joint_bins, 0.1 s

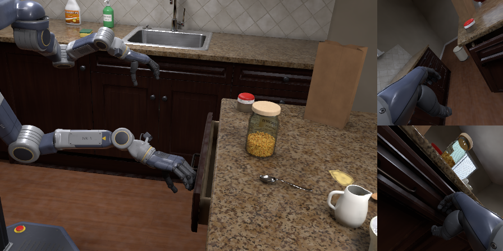R joints -38 33 34 64 -53 -33 33, 688 -102 32, 47 -17 -87, 87 -9 48, 46, tips 15 17 125, 21 77 126, 4 78 125, -12 77 121, -28 80 109. L joints 88 61 -78 122 30 -79 47, 459 393 195, 23 11 -97, -87 -42 -26, 78, tips 15 0 124, 21 -93 125, 4 -93 125, -13 -93 121, -27 -91 108. Torso joints 525. Camera 782 -1088 723, -8 90 -44, 99 12 6

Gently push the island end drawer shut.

133 135 127 117 122 132 131 128 128 128 128 128 128 128 128 128 128 128 128 128 128 128 128 128 128 128 128 128 128 128 207 128 128 128 128 128 128 128 128 128 128 128 128 128 128 128 128
